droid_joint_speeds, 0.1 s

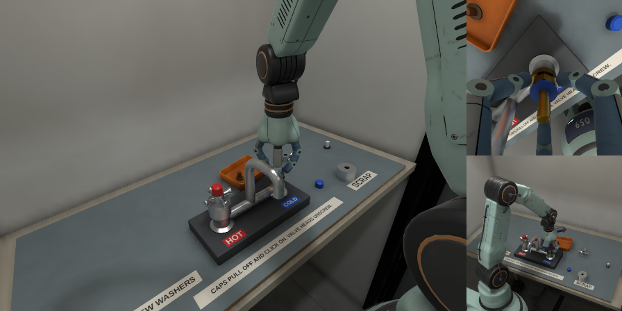R joints 15 10 125 4 38 147, 354 -99 110, 0 0 -100, -97 -26 0, 37, tips 0 -26 145, 22 13 145, -24 14 146. Torso joints 279. Base. Camera -1 254 456, 72 -47 -51, -58 -81 -8

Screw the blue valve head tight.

[-0.02, -0.02, 0.02, 0.00, 0.01, -2.00, 0.71, 0.000, -0.026, 0.009, 0.007, 0.011, 0.011, -0.014, 0.005, 0.010, 0.000, 0.000, 0.000, 0.00]
